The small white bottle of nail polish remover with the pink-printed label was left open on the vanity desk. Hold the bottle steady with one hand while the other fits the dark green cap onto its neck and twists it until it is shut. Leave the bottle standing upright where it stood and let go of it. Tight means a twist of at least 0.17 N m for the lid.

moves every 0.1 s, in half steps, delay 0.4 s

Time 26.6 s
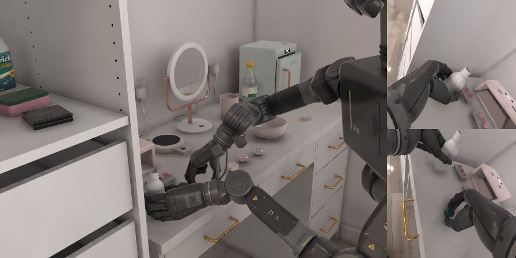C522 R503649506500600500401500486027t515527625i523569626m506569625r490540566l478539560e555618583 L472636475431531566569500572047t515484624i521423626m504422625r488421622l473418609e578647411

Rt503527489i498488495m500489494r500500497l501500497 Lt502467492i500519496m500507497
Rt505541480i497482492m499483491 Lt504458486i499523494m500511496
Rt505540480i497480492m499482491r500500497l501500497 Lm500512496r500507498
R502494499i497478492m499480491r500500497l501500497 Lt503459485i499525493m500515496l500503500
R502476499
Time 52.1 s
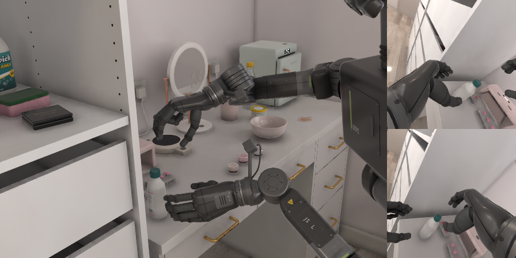C522 R483599480457588481414454478050t515514624i524579626m506579626r490540566l479539560e537595569 L489626458431531566569500572072t515497624i521410626m504409626r488409622l472408608e588646393

done
